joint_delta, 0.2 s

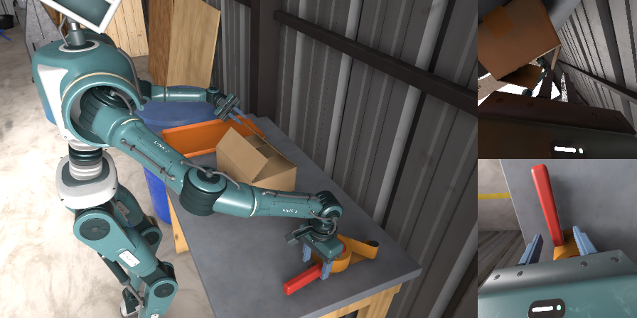R joints 57 59 -72 53 83 -72 -18, 478 -542 834, -1 0 -100, -17 99 0, 60. L joints 33 32 -34 67 126 -62 47, 550 123 938, 23 -96 -14, 76 9 65, 18. Torso joints 455. Base. Camera 49 -1044 1609, 32 76 -56, 92 -39 -1

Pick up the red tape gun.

R476469503451500533479500 L500500500501500500500500
